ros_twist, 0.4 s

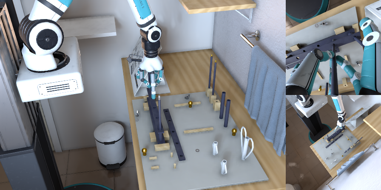R 454 156 907, -2 3 -100, 99 16 -2, 5, tips 0 -10 146, 89 -29 145, 7 9 146, -6 8 146, -89 -29 145. Camera 199 -989 1635, 15 82 -55, 97 -22 -6

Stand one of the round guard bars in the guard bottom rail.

twist: {linear: {x: 0.001, y: 0.000, z: -0.002}, angular: {x: 0.00, y: 0.00, z: 0.00}}
gripper: {position: 0.006}
thumb: {thumb_x: -0.003, thumb_y: -0.018, thumb_z: 0.010}
index: {index_x: 0.000, index_y: 0.000, index_z: 0.000}
middle: {middle_x: 0.014, middle_y: 0.020, middle_z: 0.013}
ring: {ring_x: -0.012, ring_y: 0.013, ring_z: 0.009}
little: {little_x: 0.000, little_y: 0.000, little_z: 0.000}
